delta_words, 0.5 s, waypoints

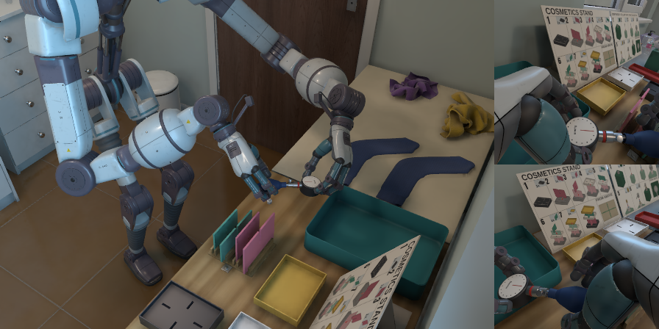R 55 902 973, 57 82 6, 7 2 -100, 54, tips 21 21 153, 34 95 154, 9 95 154. L 188 911 988, -59 76 -29, -42 3 91, 47, tips 22 -23 153, 30 -93 155, 6 -89 154. Camera 1769, 0 65 76, 100 0 0

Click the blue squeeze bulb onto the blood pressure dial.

R left 6 down 8 away 3 tipnear 1 cw 3 tipright 8 open 1t500499500i500500500m500500500 L right 1 up 1 away 1 tipaway 0 close 15t506462489i499528492m500509498
